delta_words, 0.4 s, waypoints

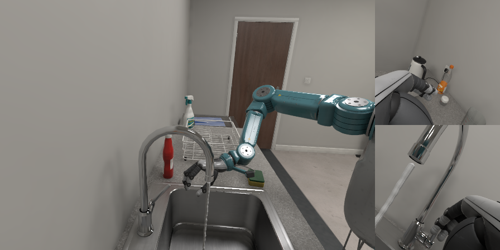R 34 411 560, -52 79 -33, -81 -58 -10, 31, tips 15 24 124, 21 70 126, 4 70 125. L 403 59 138, -79 50 36, 37 -10 93, 96, tips 15 12 123, 21 -106 124, 4 -106 125. Camera 696, 1 31 95, 100 -3 0

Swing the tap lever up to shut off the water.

R left 12 down 15 near 5 tipaway 3 ccw 2 tipleft 1 close 1t500500500i500499500m500500500 L right 0
